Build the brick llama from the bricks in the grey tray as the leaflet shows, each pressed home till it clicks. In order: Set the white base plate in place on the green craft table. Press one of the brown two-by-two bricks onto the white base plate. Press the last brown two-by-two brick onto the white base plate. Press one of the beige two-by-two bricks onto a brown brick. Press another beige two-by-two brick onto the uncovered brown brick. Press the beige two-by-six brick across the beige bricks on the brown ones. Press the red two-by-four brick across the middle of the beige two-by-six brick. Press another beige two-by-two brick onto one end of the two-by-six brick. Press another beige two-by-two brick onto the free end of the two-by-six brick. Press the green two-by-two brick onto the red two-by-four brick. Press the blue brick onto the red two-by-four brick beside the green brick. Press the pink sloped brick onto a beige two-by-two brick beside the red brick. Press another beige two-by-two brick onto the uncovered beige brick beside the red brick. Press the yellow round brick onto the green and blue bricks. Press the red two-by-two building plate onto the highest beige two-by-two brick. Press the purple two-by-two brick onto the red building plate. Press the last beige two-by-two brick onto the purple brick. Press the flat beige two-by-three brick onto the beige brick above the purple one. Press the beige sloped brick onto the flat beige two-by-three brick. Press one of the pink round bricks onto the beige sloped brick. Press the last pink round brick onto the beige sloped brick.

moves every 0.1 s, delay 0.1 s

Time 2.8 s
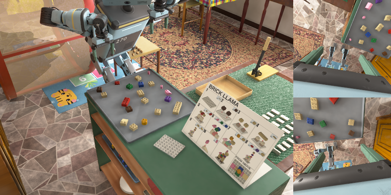C539 R440709600500600500424501435110e365655619 L521688648500600500424500435110e563653710

hold
B500499501
B498497504
B496495508
B495492511
B493488515
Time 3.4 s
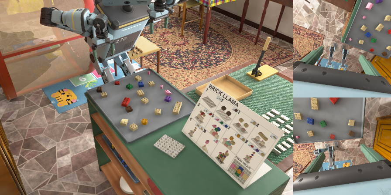C539 R440709599500600500425500434110e365655617 L521688649500600500425500433110e561653712

B491485519
B490483523
B489481526
B487478529
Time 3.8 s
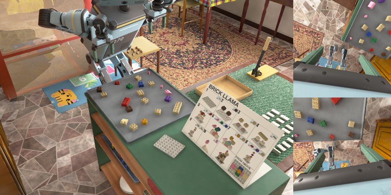C539 R440709598500600500428500430110e364655612 L518688651500600500429500430110e556653717

B486476532
B485474535
B483471538
B482469541
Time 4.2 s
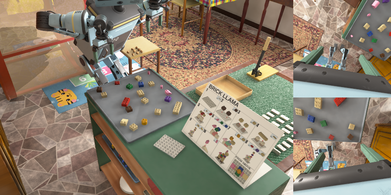C539 R441709595500600500437500423110e364655599 L512688657500600500437500422110e540653727

B482468543
B481466545
B480464547
B479463549
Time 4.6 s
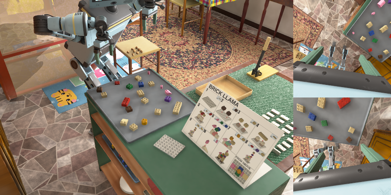C539 R442709591500600500448500415110e365655584 L505688662500600500448500414110e523653736

B479462550
B478461551
B478460552
B477460553
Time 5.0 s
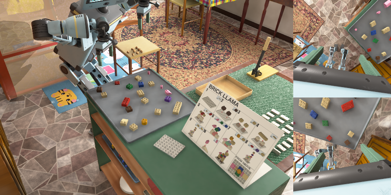C539 R444709588500600500462500408110e370655569 L495688667500600500462500407110e501653743

B477460554
B477460553
B478460553
B478460552
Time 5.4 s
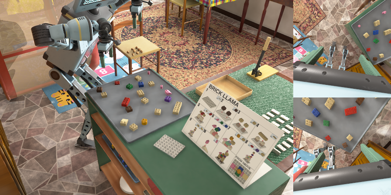C539 R447709584500600500477500403110e377654553 L484688671500600500478500402110e478653747

B478460552
B478461551
B479462550
B480464548
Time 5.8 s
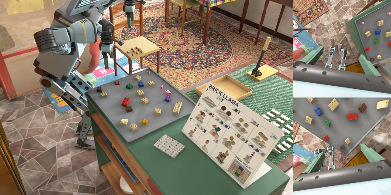C539 R450709581500600500493500400110e386655540 L473688673500600500494500400110e455653746

B480465546
B481467544
B482469542
B483470539
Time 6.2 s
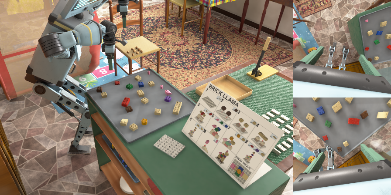C539 R454709579500600500507500400110e395655529 L463688673500600500508500400110e436653743

B484472537
B485474534
B486477531
B488480528
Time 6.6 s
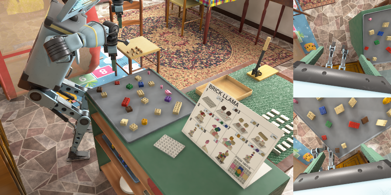C539 R457709577500600500518500402110e403655522 L456688672500600500519500402110e421653739

B490482524
B491484521
B492487517
B494490514
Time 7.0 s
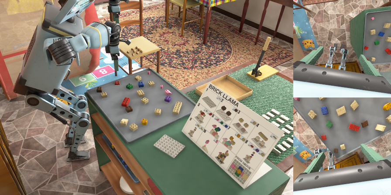C539 R459709577500600501525501403110e409655518 L451688671500600500526500403110e413653736

B495493510
B497496506
B498498503
B495495508
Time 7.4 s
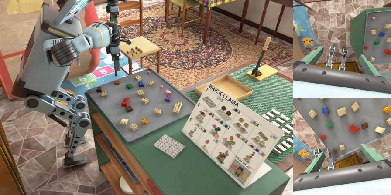C539 R459709577500600501528501404110e411655516 L449688671500600500528500404110e410653735

B488488520
B480480535
B474473546
B470469553
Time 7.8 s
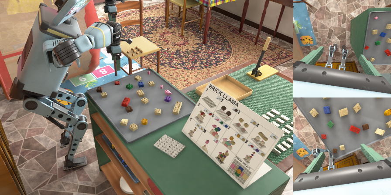C539 R460709578500600500533500406110e414655515 L444689671500600499534500406110e401653732

B469468555
B470469552
B474474544
B481481534
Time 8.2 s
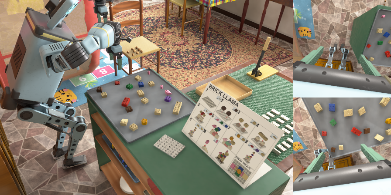C539 R459709579500600500548500412110e425655510 L429688668500600500548500413110e376653722

B489489520
hold
hold
hold
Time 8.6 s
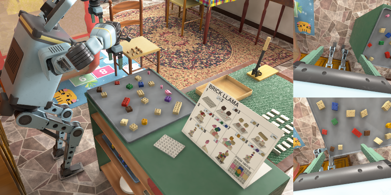C539 R459709579500600501554501416110e430655508 L422688667500600500554500416110e366653717

hold
hold
hold
hold
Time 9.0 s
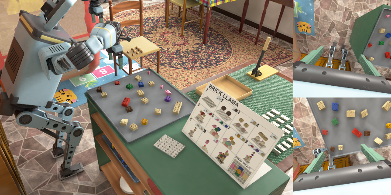C539 R459709580500600501554501416110e430655508 L423688667500600500554500416110e367653717

R506503492501503499500
R513507481501507498500
R520511471502511496500
R525513465502514495500
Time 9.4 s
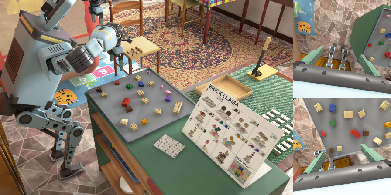C539 R462710576501600501549501413110e429659505 L423688667500600500554500416110e367653717

R525514464502514495500e495543476
R523513467502513495500e488525482
R524513467501513495500e478501486
R527514461500515494500e473489489
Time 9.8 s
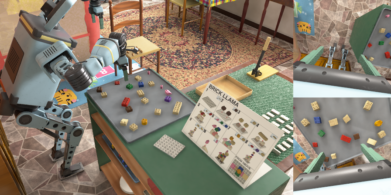C539 R473717559510599504529501404110e423674493 L423688667500600500554500416110e367653717

R529516456501517493500
R530516455501517493500
R531516455500517493500
R531516456499517493500
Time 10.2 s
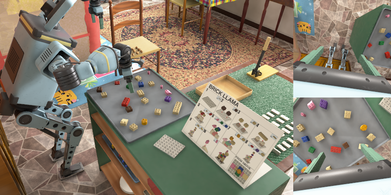C539 R486724540520598502504501400110e414670490 L423688667500600500554500416110e367653717

R530516456499517493500
R530516455499517493500
R531516455499517494500
R531516455499517494500
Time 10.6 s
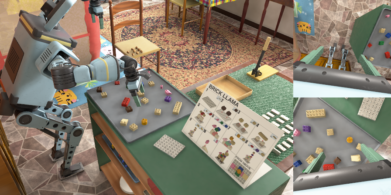C539 R498731520529596494479500402110e414671490 L423688667500600500554500416110e367653717

R530517455498517493500
R530517454497517493500
R530517455497517494500
R530518455497517494500
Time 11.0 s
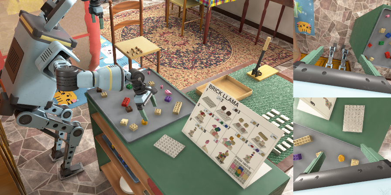C539 R511739499535592483455500411110e419675491 L423688667500600500554500416110e367653717

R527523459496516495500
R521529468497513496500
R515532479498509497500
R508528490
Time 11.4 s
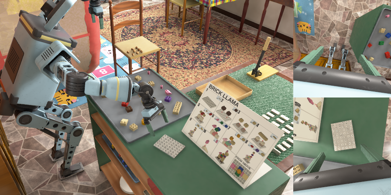C539 R521749483535589471437500422110e427684493 L423688667500600500554500416110e367653717

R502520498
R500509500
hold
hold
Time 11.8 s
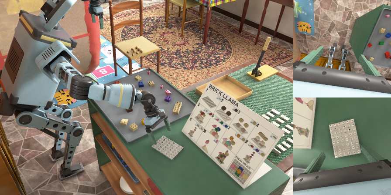C539 R522756481536588470435500424110e429686493 L423688667500600500554500416110e367653717

hold
R500489501
R498478499
R490473491500501500500
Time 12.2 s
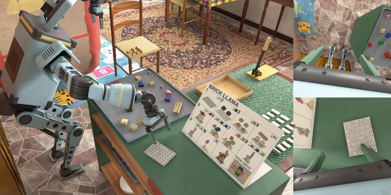C539 R522755481536588470435500424110e428686493 L423688667500600500554500416110e367653717

R481477483
R478498480500502500500
R480520482
R489527490
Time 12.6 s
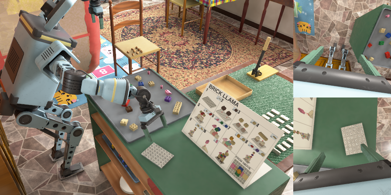C539 R514749474535588469434500425110e421677491 L423688667500600500554500416110e367653717

R497522496
R500513500
R500504500
hold
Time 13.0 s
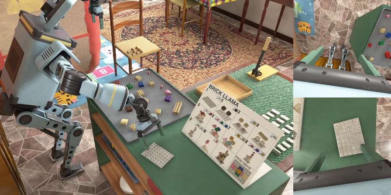C539 R512756472535588469434500425110e422678491 L423688667500600500554500416110e367653717

hold
R500490500
R499480499
R493473494499500500500e487489497
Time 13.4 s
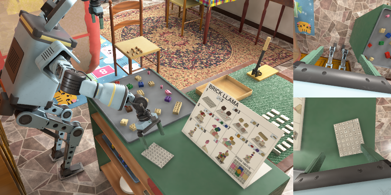C539 R512754472535588469434500425110e421678491 L423688667500600500554500416110e367653717

R488474489
R486497487
R489521489
R495527493
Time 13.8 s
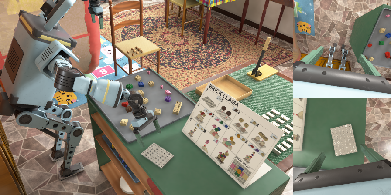C539 R507750467535588468434499425110e416674490 L423688667500600500554500416110e367653717

R499521498
R499511500
R499504500
hold
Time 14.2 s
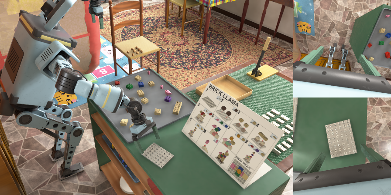C539 R506756467535588468434499425110e417675490 L423688667500600500554500416110e367653717

hold
R501508500
R501516500
R500518500
R500515500
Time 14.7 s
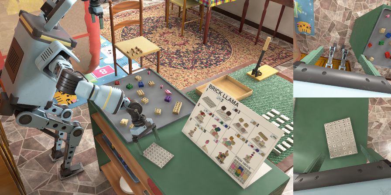C539 R507761467535588468434499425110e419678490 L423688667500600500554500416110e367653717

R500508501
hold
hold
R500500500500500500460
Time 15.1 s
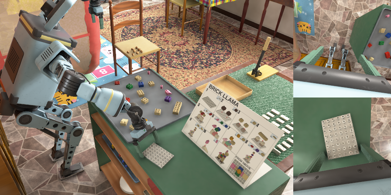C539 R507764467535588468434499425110e420678490 L423688667500600500554500416110e367653717

R500500500500500500460
R500500500500500500460
R500500500500500500490
R500500500500500500490
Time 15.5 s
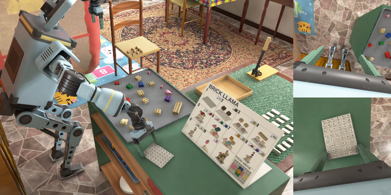C539 R507764467535588468434499425094e420678490 L423688667500600500554500416110e367653717

R500500500500500500490
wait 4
R500490500
R499481500500499500500
R499481500500494500500
R499488500500487500500
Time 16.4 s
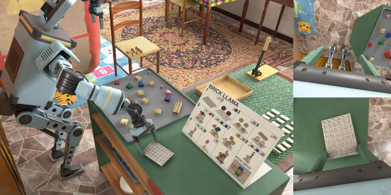C539 R506759467535588469435499424094e418677490 L423688667500600500554500416110e367653717

R499494500500483500500
R499496500501482500500
R498496500500482500500
R497497500500482499500
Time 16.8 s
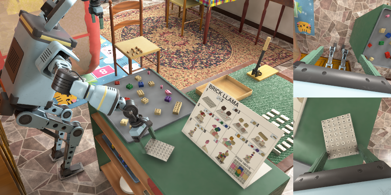C539 R506756467543588480459499409094e413675488 L423688667500600500554500416110e367653717

R497498501500482500500
R497498500500482500500
R496499500500482500500
R496499500500482500500
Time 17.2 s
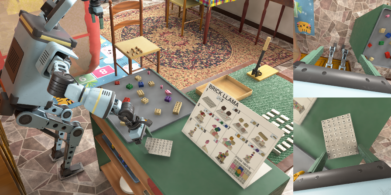C539 R504755467547588493485499401094e408679486 L423688667500600500554500416110e367653717

R496500500500482500500
R496501500500481500500
R496501501500481500500
R496501500500482500500
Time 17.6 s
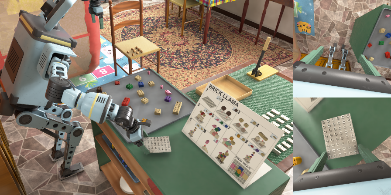C539 R503755467547588505510500400094e406683484 L423688667500600500554500416110e367653717

R496502500500482500500
R496502500499482500500
R496503500499482500500
R496504501500482500500
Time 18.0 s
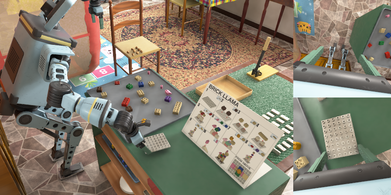C539 R501756467543589518540499408094e407689483 L423688667500600500554500416110e367653717

R496509500500485500500
R496515499500489500500
R497517499
R499515499
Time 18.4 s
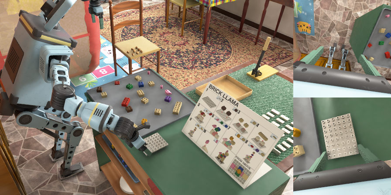C539 R499762467539589525555500416094e409693484 L423688667500600500554500416110e367653717

R500509500
hold
hold
R500501500
R500501500500499500510
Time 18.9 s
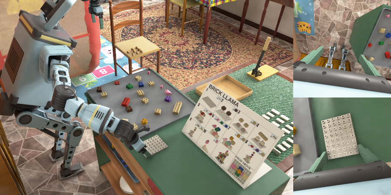C539 R499764467539589525555499416094e410694484 L423688667500600500554500416110e367653717

R500501500500499500509
hold
hold
R500499500
R500490500
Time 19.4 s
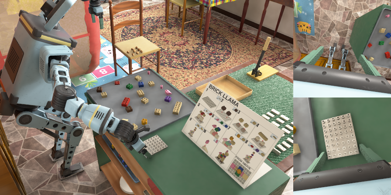C539 R499764467539589525555500417103e410694484 L423688667500600500554500416110e367653717

R500479500500500500460
R499468503500500500460
R497462509500500501460
R492467522498501503466
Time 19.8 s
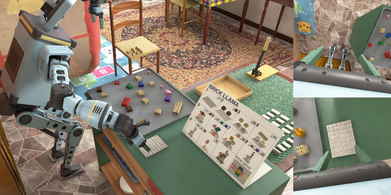C539 R498751469539589525555500417060e407690483 L423688667500600500554500416110e367653717

R489477537496502506500
R487488545495502508500
R485497548495502508500
R485501549495502508500
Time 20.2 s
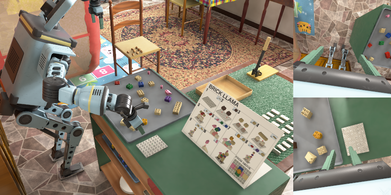C539 R494745485531593519553500415040e402682483 L423688667500600500554500416110e367653717

R485502549495503508500e502487504
R485502549495503508500
R485501549496502508500
R484501549496502509500
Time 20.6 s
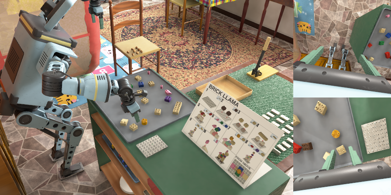C539 R487746509519598510549499413040e404674486 L423688667500600500554500416110e367653717

R484501548496502509500
R485501548496502508500
R486502548496503508500e527512506
R487507543496503508500
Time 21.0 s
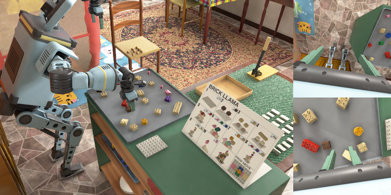C539 R481746531506600503546499411040e414676488 L423688667500600500554500416110e367653717

R489512536497502507500
R493516522
R497517509500500501500
R499510502
